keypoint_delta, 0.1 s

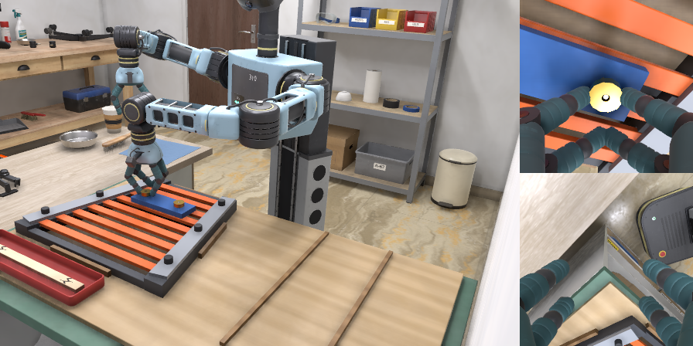R -391 390 1453, 0 100 0, 97 0 26, 60, tips 19 -38 131, 19 38 131, -19 37 131, -19 -38 131. L -274 515 1132, 2 100 9, -98 0 21, 19, tips 19 17 129, 19 -18 131, -19 -5 125, -19 4 125. Base. Camera 587, 2 38 93, 100 -4 0

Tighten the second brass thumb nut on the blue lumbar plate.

R500500499500500501500500501t500500500i500500501m500500500r500500500 L503498497536501503491501481t500461473i500553448m500538461r500463462 B500500500
